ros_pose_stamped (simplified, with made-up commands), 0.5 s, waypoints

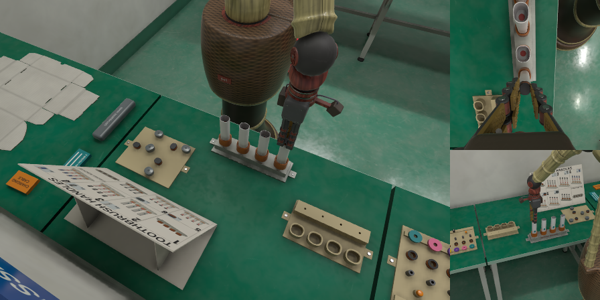R 434 345 175, 0 0 -100, -100 -6 0, 19. Base. Camera 895 424 787, -47 -29 -84, -50 86 -2
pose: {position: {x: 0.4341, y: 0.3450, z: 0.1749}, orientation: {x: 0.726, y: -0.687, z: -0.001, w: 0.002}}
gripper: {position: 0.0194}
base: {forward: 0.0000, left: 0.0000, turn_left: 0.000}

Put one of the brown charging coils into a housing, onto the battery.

pose: {position: {x: 0.4342, y: 0.3452, z: 0.1748}, orientation: {x: 0.726, y: -0.687, z: -0.001, w: 0.002}}
gripper: {position: 0.0296}
base: {forward: 0.0001, left: 0.0002, turn_left: 0.000}
